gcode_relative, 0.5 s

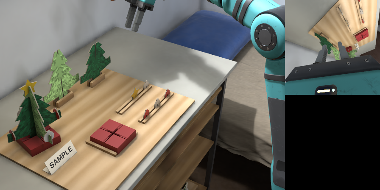R 748 -266 226, 13 41 -91, -86 50 10, 36. Camera 134 877 842, 36 -73 -57, -89 -45 1

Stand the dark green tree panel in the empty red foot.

G91 G1 X62.6 Y1.7 Z-14.7 A4.2 B-6.4 C17.6 S35.7
